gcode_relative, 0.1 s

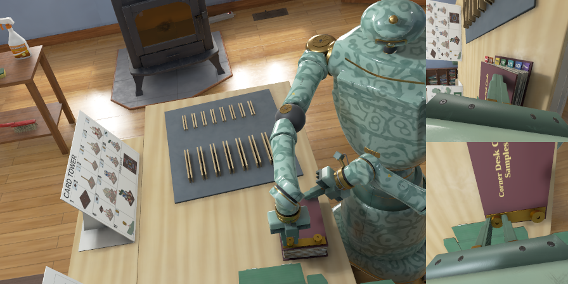R 632 7 80, 1 -1 -100, -74 67 -1, 22. L 459 -51 73, 44 -67 -60, -33 50 -80, 0. Base. Camera 1254 543 1257, -46 -58 -67, -68 72 -16

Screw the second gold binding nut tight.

T1 G91 G1 X0.0 Y0.3 Z0.2 A0.2 B-0.3 C-10.4 S0.0
T2 G91 G1 X0.0 Y0.0 Z0.0 A0.0 B0.0 C0.0 S0.2
